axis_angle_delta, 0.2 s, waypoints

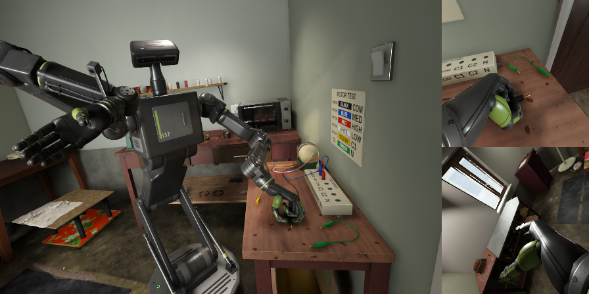R 409 -402 402, 89 -44 -14, -46 -84 -28, 96, tips 15 -12 123, 21 106 124, 4 106 125, -13 107 122, -28 104 102. L 567 102 -4, 34 -36 -87, -72 -70 0, 1, tips 18 -34 106, 19 -57 107, 6 -43 70, -9 -40 62, -21 -40 56. Base. Camera 908 -408 449, -76 59 -27, 64 76 -13

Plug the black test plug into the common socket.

right position: 0.0 0.0 0.0; thumb: 0.0 0.0 0.0; index: 0.0 0.0 0.0
left position: 0.0 0.1 0.8; rotation: -0.99 0.10 -0.12 0.1; gripper: 0.0; thumb: 0.0 -0.3 -0.2; index: 0.0 0.4 -0.1; middle: 0.0 0.0 -0.3; ring: 0.0 0.0 -0.3; little: 0.0 0.0 -0.2
base: 0.0 0.0 0.0
